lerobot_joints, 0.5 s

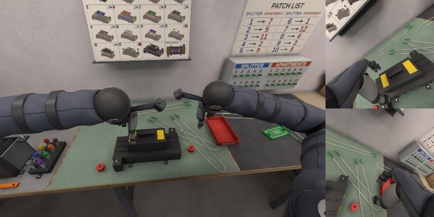R joints 71 68 -60 135 55 -107 90, 444 -311 139, 0 -1 -100, 81 -58 1, 38, tips 15 21 124, 24 73 125, 6 73 125, -10 40 66, -22 40 59. L joints 102 17 -92 113 65 -85 88, 470 -43 157, 0 0 -100, -98 19 1, 80, tips 15 1 124, 24 -94 125, 6 -94 125, -10 -40 66, -21 -39 60. Torso joints 645. Base. Head -20 39. Camera 131 -30 518, 73 -27 -62, -35 -94 0
{"right_j1.pos": 71.2, "right_j2.pos": 68.3, "right_j3.pos": -60.3, "right_j4.pos": 134.6, "right_j5.pos": 55.0, "right_j6.pos": -107.2, "right_j7.pos": 90.1, "right_grip.pos": 39, "right_thumb_x.pos": 14.7, "right_thumb_y.pos": 20.6, "right_thumb_z.pos": 124.3, "right_index_x.pos": 23.6, "right_index_y.pos": 73.2, "right_index_z.pos": 125.1, "right_middle_x.pos": 6.0, "right_middle_y.pos": 73.1, "right_middle_z.pos": 125.4, "right_ring_x.pos": -9.6, "right_ring_y.pos": 40.3, "right_ring_z.pos": 65.7, "right_little_x.pos": -21.7, "right_little_y.pos": 39.5, "right_little_z.pos": 58.9, "left_j1.pos": 102.4, "left_j2.pos": 16.8, "left_j3.pos": -91.5, "left_j4.pos": 113.3, "left_j5.pos": 65.0, "left_j6.pos": -84.9, "left_j7.pos": 87.6, "left_grip.pos": 83, "left_thumb_x.pos": 15.2, "left_thumb_y.pos": 0.8, "left_thumb_z.pos": 124.1, "left_index_x.pos": 23.6, "left_index_y.pos": -94.2, "left_index_z.pos": 125.1, "left_middle_x.pos": 6.2, "left_middle_y.pos": -93.9, "left_middle_z.pos": 125.2, "left_ring_x.pos": -9.8, "left_ring_y.pos": -40.0, "left_ring_z.pos": 66.0, "left_little_x.pos": -21.1, "left_little_y.pos": -38.7, "left_little_z.pos": 59.8, "t1.pos": 645.0, "forward.pos": 0.0, "left.pos": 0.0, "turn_left.pos": 0.0, "pan.pos": -20.4, "tilt.pos": 38.7}

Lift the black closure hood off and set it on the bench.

{"right_j1.pos": 71.0, "right_j2.pos": 68.2, "right_j3.pos": -60.4, "right_j4.pos": 134.5, "right_j5.pos": 54.8, "right_j6.pos": -107.0, "right_j7.pos": 90.0, "right_grip.pos": 39, "right_thumb_x.pos": 15.0, "right_thumb_y.pos": 20.8, "right_thumb_z.pos": 124.3, "right_index_x.pos": 23.6, "right_index_y.pos": 72.7, "right_index_z.pos": 125.0, "right_middle_x.pos": 6.0, "right_middle_y.pos": 73.1, "right_middle_z.pos": 125.3, "right_ring_x.pos": -9.7, "right_ring_y.pos": 40.4, "right_ring_z.pos": 65.2, "right_little_x.pos": -21.5, "right_little_y.pos": 39.5, "right_little_z.pos": 58.6, "left_j1.pos": 99.7, "left_j2.pos": 9.7, "left_j3.pos": -94.2, "left_j4.pos": 107.3, "left_j5.pos": 61.2, "left_j6.pos": -81.3, "left_j7.pos": 86.7, "left_grip.pos": 84, "left_thumb_x.pos": 15.4, "left_thumb_y.pos": 1.0, "left_thumb_z.pos": 123.9, "left_index_x.pos": 23.6, "left_index_y.pos": -94.6, "left_index_z.pos": 124.9, "left_middle_x.pos": 6.2, "left_middle_y.pos": -94.1, "left_middle_z.pos": 125.2, "left_ring_x.pos": -9.9, "left_ring_y.pos": -40.0, "left_ring_z.pos": 66.0, "left_little_x.pos": -20.8, "left_little_y.pos": -38.6, "left_little_z.pos": 59.8, "t1.pos": 645.8, "forward.pos": 0.0, "left.pos": 0.0, "turn_left.pos": 0.0, "pan.pos": -20.4, "tilt.pos": 38.7}
